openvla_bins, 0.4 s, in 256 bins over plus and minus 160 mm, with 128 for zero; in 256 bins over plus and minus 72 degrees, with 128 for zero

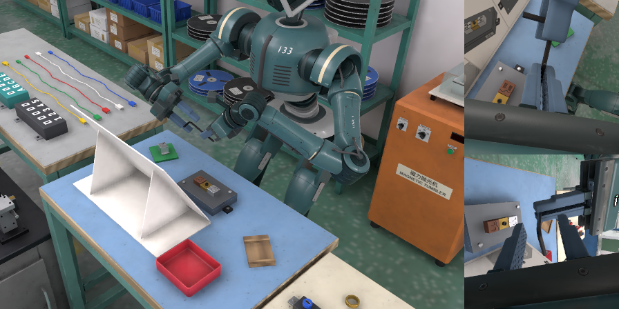R -118 -91 1420, 76 65 -2, 47 -57 -67, 41. L -76 -60 1419, -62 31 72, 49 -57 66, 5. Base. Camera 956, 2 -82 -58

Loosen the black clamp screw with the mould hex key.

135 137 127 130 130 128 46 128 128 128 128 128 128 1 128 128 128
